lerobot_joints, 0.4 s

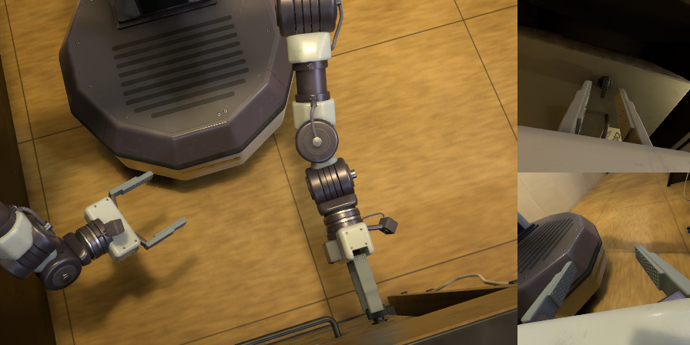R joints 46 27 -120 46 -5 66 -154, 356 -108 281, -33 87 -37, 94 35 -2, 104. L joints 11 3 -14 60 14 18 -79, 664 191 399, 100 -1 0, 0 0 100, 40. Torso joints 372. Camera 603 13 1276, -24 7 -97, 29 96 0
{"right_j1.pos": 46.3, "right_j2.pos": 26.8, "right_j3.pos": -120.2, "right_j4.pos": 45.6, "right_j5.pos": -4.7, "right_j6.pos": 66.3, "right_j7.pos": -153.9, "right_grip.pos": 100, "left_j1.pos": 11.2, "left_j2.pos": 3.5, "left_j3.pos": -14.2, "left_j4.pos": 59.9, "left_j5.pos": 13.6, "left_j6.pos": 18.1, "left_j7.pos": -79.3, "left_grip.pos": 38, "t1.pos": 371.6}

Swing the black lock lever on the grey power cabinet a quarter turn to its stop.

{"right_j1.pos": 46.3, "right_j2.pos": 26.8, "right_j3.pos": -120.2, "right_j4.pos": 45.5, "right_j5.pos": -4.7, "right_j6.pos": 66.3, "right_j7.pos": -153.9, "right_grip.pos": 100, "left_j1.pos": -2.3, "left_j2.pos": 5.8, "left_j3.pos": -15.5, "left_j4.pos": 76.1, "left_j5.pos": 15.9, "left_j6.pos": 15.9, "left_j7.pos": -80.1, "left_grip.pos": 38, "t1.pos": 371.7}
